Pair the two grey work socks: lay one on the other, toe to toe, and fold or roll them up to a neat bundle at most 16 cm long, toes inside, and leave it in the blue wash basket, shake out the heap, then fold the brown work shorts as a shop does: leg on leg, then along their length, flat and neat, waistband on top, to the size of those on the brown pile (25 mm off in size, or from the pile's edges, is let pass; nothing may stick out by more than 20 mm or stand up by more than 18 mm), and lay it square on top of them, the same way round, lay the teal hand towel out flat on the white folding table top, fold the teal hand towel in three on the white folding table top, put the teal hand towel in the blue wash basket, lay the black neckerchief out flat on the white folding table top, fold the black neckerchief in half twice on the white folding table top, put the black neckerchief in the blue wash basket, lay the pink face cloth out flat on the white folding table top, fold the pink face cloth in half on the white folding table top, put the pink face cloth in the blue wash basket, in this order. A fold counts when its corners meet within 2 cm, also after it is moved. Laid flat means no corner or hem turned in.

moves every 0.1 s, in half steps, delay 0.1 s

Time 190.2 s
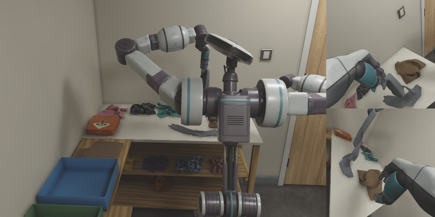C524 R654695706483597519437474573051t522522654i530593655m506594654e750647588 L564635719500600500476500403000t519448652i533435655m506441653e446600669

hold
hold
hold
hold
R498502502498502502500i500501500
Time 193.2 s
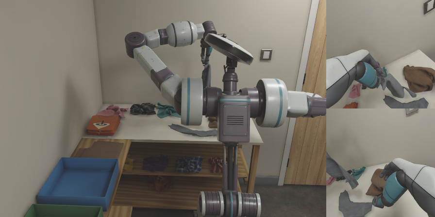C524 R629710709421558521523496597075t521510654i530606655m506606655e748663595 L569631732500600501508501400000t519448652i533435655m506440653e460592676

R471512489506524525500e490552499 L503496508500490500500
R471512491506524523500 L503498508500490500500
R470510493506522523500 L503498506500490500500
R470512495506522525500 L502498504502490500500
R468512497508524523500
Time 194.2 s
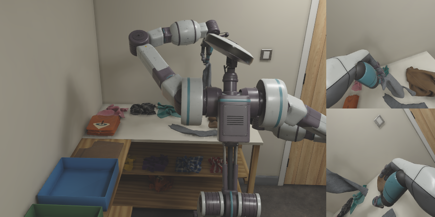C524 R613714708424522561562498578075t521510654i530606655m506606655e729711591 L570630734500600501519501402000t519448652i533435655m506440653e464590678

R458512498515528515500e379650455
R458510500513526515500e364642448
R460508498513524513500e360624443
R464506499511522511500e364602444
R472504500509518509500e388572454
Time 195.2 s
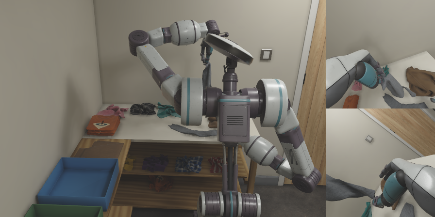C524 R600716708444500583583500556075t521510654i530606655m506606655e685750574 L570630734500600501519501402000t519448652i533435655m506440653e464591678

hold
hold
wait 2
R497500506
R493502513
R486502521
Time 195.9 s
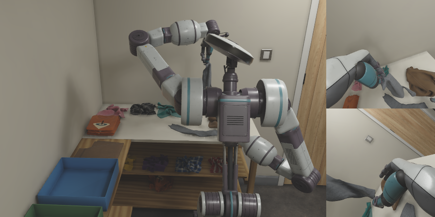C524 R600716710444500583583500556075t521510654i530606655m506606655e684750575 L570630734500600501519501402000t519448652i533435655m506440653e464591678

R481502528
R479502536
R476502540e476510542
R474502540e478508544
R474500540e474510544
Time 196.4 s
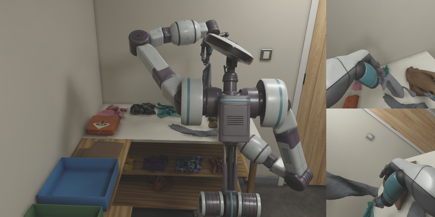C524 R594716719444500583583500556075t521510654i530606655m506606655e678753584 L570630734500600501519501402000t519448652i533435655m506440653e464590678

R474502540
R474502540
R477500538
R481502532
R486500523e490500525
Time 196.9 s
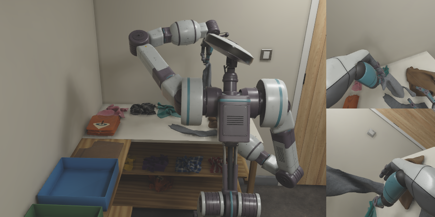C524 R588717729444500583583500556075t521510654i530606655m506606655e670756593 L570630734500600501519501402000t519448652i533435655m506440653e464591678

R491502515e494500520
R495500508
hold
R500500500
hold
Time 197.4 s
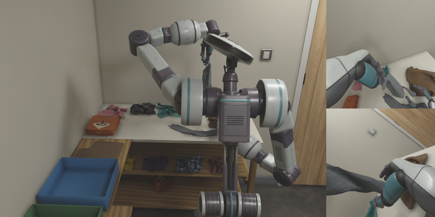C524 R587717731444500583583500556075t521510654i530606655m506606655e669756596 L570630734500600501519501402000t519448652i533435655m506440653e464591678

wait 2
Rt500501500i500499500m500498500
Rt500504500i500495500m500495500
Rm500495500
Ri500495500m500495500
Rt500503500i500495500m500495500
Ri500495500m500494500
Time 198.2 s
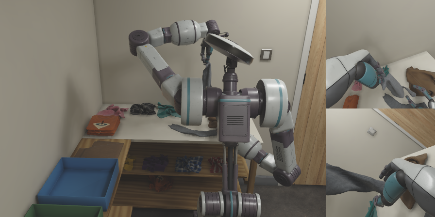C524 R587717731444500583583500556066t522514654i530600655m506600655e669756595 L570630734500600501519501402000t519448652i533435655m506440653e464591678

Rt500503500i500495500m500494500
Rt500504500i500495500m500494500
Rt500504500i500495500m500494500
Rt500504500i500494500m500494500
Rt500505500i500494500m500494500
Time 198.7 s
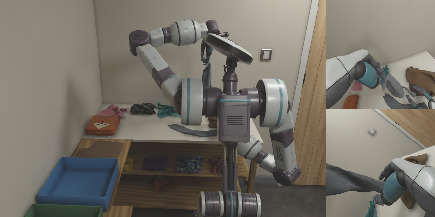C524 R587717731444500583583500556052t522519654i530592655m506590655e669756595 L570630734500600501519501402000t519448652i533435655m506440653e464591678

Rt500505500i500494500m500494500
Rt500505500i500494500m500494500
Rt500506500i500494500m500494500
Rt500506500i500494500m500494500
Rt499506500i500494500m500494500
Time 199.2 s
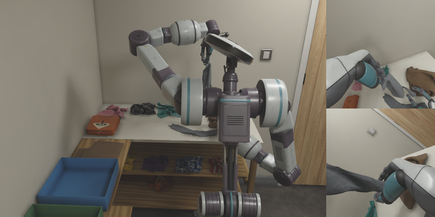C524 R587717731444500583583500556034t522527654i530582655m506580655e669756595 L570630734500600501519501402000t519448652i533435655m506440653e464591678

Rt499506500i500494500m500494500
Rt500507500i500494500m500494500
Rt500507500i500494500m500494500
Rt500507500i500494500m500494500
Rt500507499i500494499m500494499
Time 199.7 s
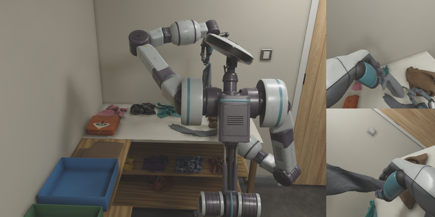C524 R587717731444500583583500556015t521536654i530573655m506571655e669756595 L570630734500600501519501402000t519448652i533435655m506440653e464591678

Rt500507499i500494499m500494499
Rt500506500i500494500m500494500
Rm500495500
Rt500505500i500495500m500496500
Rt500507500i500495499
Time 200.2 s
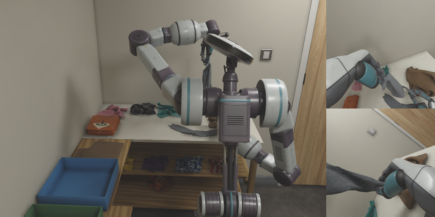C524 R587717731444500583583500556000t521544654i530565655m506563655e669756595 L570630734500600501519501402000t519448652i533435655m506440653e464591678

Rt500508499
Rt501516495i500489496m501494497
Rt503528489i499480492m501490495
Rt504538483i498474488m501486492
Rm501487493
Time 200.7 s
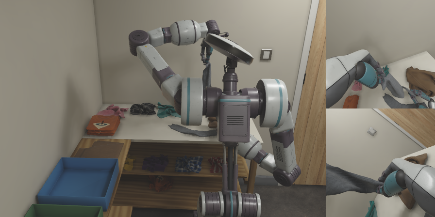C524 R587717731444500583583500556000t521546654i534563655m506562655e669756595 L570630734500600501519501402000t519448652i533435655m506440653e464591678

Rt504535485
hold
hold
hold
hold
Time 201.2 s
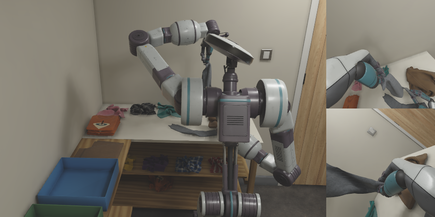C524 R587717731444500583583500556000t520547654i530563655m505560654e669756595 L570630734500600501519501402000t519448652i533435655m506440653e464591678

hold
hold
hold
hold
hold
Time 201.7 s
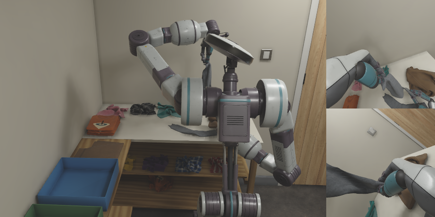C524 R587717731444500583583500556000t520547654i530563655m505560654e669756595 L570630734500600501519501402000t519448652i533435655m506440653e464591678

hold
hold
hold
hold
hold
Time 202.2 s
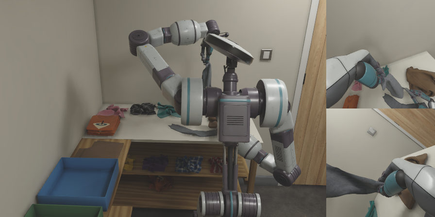C524 R587717731444500583583500556000t520547654i530563655m505560654e669756595 L570630734500600501519501402000t519448652i533435655m506440653e464591678

hold
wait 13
R502496498496498498500 L494504499500502500500
R506492497492496495500 L486506499500504500500
R510486495489492491500 L476512498500504500500e475508488
R513482493485490487500 L468516495500506500500e467512483
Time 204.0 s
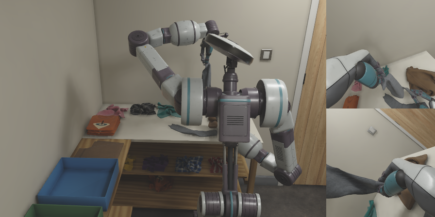C524 R587716730442504582582500558000t520547654i530563655m505560654e673754597 L568631734500600501518501402000t519448652i533435655m506440653e461592676

R515476491481488484500 L462520495500508500500e460520480
R517476489479486484500 L458524494500508500500e454528480
R515474487478486482500 L456526496498508500500e454528478
R515476487478486482500 L456528494498510500500
R513478485478484482500 L456530494498510500500
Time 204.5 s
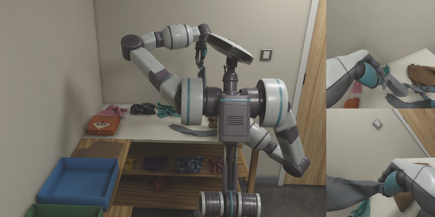C524 R591711727436526572575500566000t520547654i530563655m505560654e689745608 L558637733500600500511500401000t519448652i533435655m506440653e450598671

R513476487478484482500 L458528494500510500500
R509478487478486482500 L460530494500510500500
R509480487478486482500e541448556 L461534492500508500500
R507482485478484482500 L461534492500508500500
R507484487478484482500 L461534492500508500500
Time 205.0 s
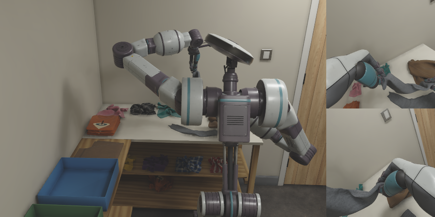C524 R594707723434549556566502575000t520547654i530563655m505560654e700732621 L548645731500600500502500400000t519448652i533435655m506440653e439607664

R503488484478486482500 L463534493500510500500e461528466
R501488484478486480500 L463536493498510500500e463528467
R499490484478486480500 L463536493498510500500e465528467
R499492486478484480500 L463538493498508500500
R497496484478486480500 L464538493498508500500
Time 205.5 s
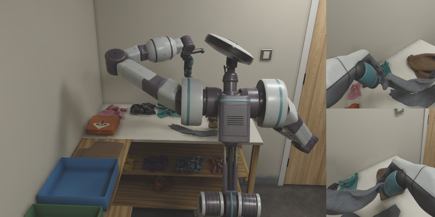C524 R595705718437569537557507582000t520547654i530563655m505560654e704722633 L538654729500600500494500400000t519448652i533435655m506440653e430615656

R495496484480486478500 L466540493496508502500
R493496483480486478500 L466542493494508501500
R493496483480488478500 L466544493494508501500
R494496481480488478500 L466544493494508499500
R492496479480486476500e485462557 L466546493494508499500
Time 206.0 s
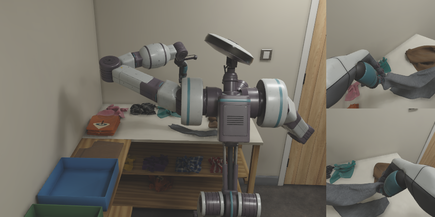C524 R594705712449584516549513586000t520547654i530563655m505560654e700715647 L529665727498600496486495401000t519448652i533435655m506440653e423623649

R490496477480486476500e491448559 L467546491496508502500
R490498477480486478500e497436560 L469550491496508502500
R492498479480486478500e499432558 L471550491496508502500
R492498477480488478500e495430558 L471552491494508499500
R488496477480488478500e489428557 L471552491494508499500
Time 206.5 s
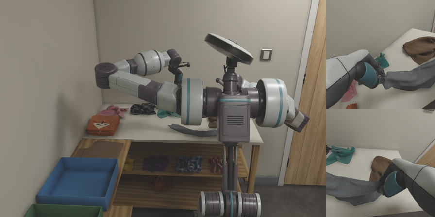C524 R593705705466594496541519589000t520547654i530563655m505560654e699699661 L521678725497600492479491403000t519448652i533435655m506440653e418629642

R486500475480486478500e485430555 L469554491494508499500
R484498475480486478500e481430555 L471554489496508502500
R484500475480486478500e481420553 L473556490496508502500
R482498474480488478500e479408552 L473556490496510502500
R484500473480488478500e478408548 L473558492494508501500
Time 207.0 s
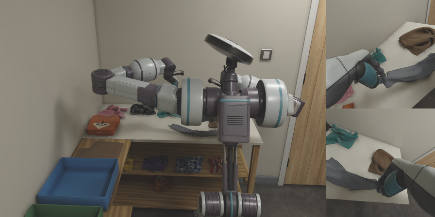C524 R590705698486596477535527590000t520547654i530563655m505560654e695680675 L513692722495599487472486405000t519448652i533435655m506440653e414635635

R484500475482488480500e476422542 L475554492496508500500
R486500479483490482500e473436536 L481548492496506500500
R487500485487492487500e473452528 L487534493498504500500
R491498487493494491500e482468519 L490524495498504500500
R497500494e491484507 L494512497
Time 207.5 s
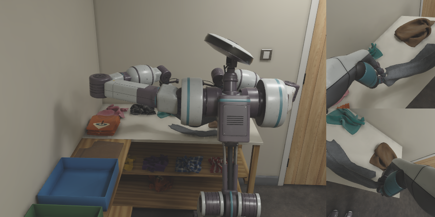C524 R587705692504593463532534588000t520547654i530563655m505560654e688664683 L508704720494599484467483407000t519448652i533436655m506440653e413638632

R498500498498500500500
R500500500498500500500 L502500500
hold
hold
hold
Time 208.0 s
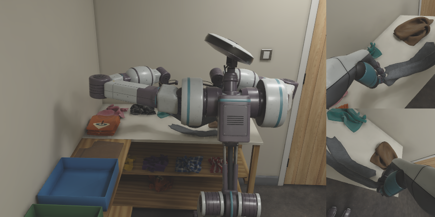C524 R587705691505592462532534588000t520547654i530563655m505560654e688664684 L508705720494599484466483408000t519448652i533436655m506440653e413638631

hold
L500498500500500502500
R500502500 L500500500
R500508500e506488501 L500506500
R500514500498498502500e508484499 L500514500498502500500
R500520502e512486497 L500522502496502500500
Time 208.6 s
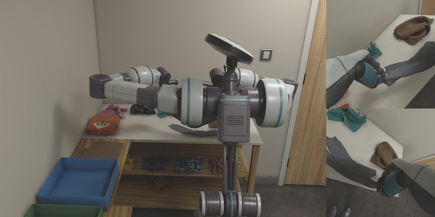C524 R587706691505592462532534588000t520547654i530563655m505560654e689662684 L508706720493598484466482408000t519448652i533436655m506440653e413639632

R502526502498496504500e513488493 L500528504496502502500
R504532504498496504500e517480493 L499534506496504502500
R504538504498496504500e517472493 L501536506496504502500
R504538504498498504500e514468495 L501536506496504504500
R503534506498496504500e512472495 L501534508496504504500
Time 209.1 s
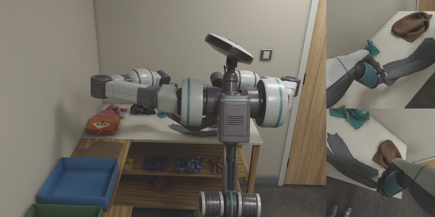C524 R587714692504592460528537588000t520547654i530563655m505560654e692656682 L508713721492598480464478409000t519448652i533436655m506440653e414639636

R505536507496496504500e513496493 L501538510494504501500
R505534508495496506500e513512489 L501534512494504501500
R505534508 L501534512494504503500
R505530510498496504500 L505532512494504503500
R505530514498496504500 L505532514494504503500
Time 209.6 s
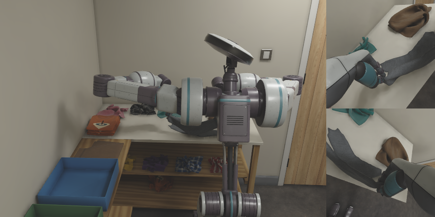C524 R588723693502590457524541588000t520547654i530563655m505560654e695658680 L508723723488596475461472412000t519448652i533436655m506440653e417641642

R507530517498496504500 L506530519494504503500e519496536
R508530521498496504500 L506530523494504503500
R510530523500496504500 L510528523494504503500
R510530525500496504500 L512530523494504503500
R510528525498496504500 L512528525494504503500
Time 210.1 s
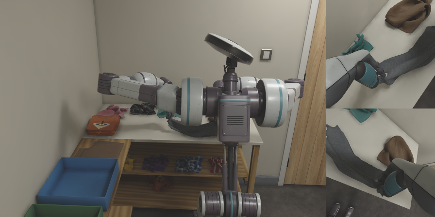C524 R590730698501589455519544588000t520547654i530563655m505560654e697662678 L509730728484594469459466415000t519448652i533436655m506440653e423641652

R508528527497496506500 L512528527492506503500
R510528527498496504500 L510528527492504503500
R510528525498494504500e507524489 L510530525494504503500
R510528525498496504500e507526489 L510530523494504503500
R508530523497496506500 L510528523493506505500
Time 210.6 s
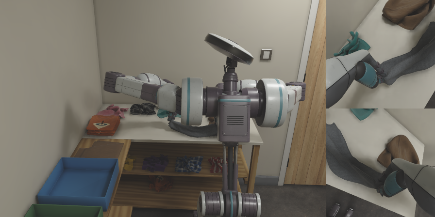C524 R592738705500588452514547587000t520547654i530563655m505560654e699667676 L512738735480591464457459420000t519447652i533435655m506440653e430643662

R508530523495496506500 L510528523493508505500
R510528523495496508500 L510530523494508503500
R510526523495496508500 L508530523494508503500e531504535
R508526521495496506500 L508526519496508504500
R507522517498496504500 L509520517496506504500
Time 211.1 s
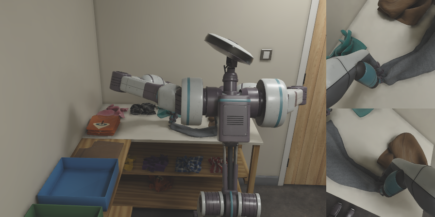C524 R594745711497586449508551585000t520547654i530563655m505560654e701672673 L514745741474588460453452426000t519447652i533435655m506440653e438644671

R503516512498496504500 L505514512498504502500
R501510508 L503510508498502502500
R502504504
hold
L500500500
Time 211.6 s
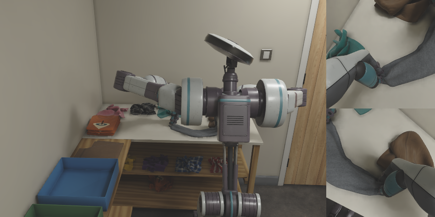C524 R595748713497585447505553585000t520548654i530563655m505560654e701673673 L515748743472586458453450428000t519447652i533435655m506440653e440646674

hold
hold
R500500504 L502500504
R501498508 L501498508
R501498512 L503498510
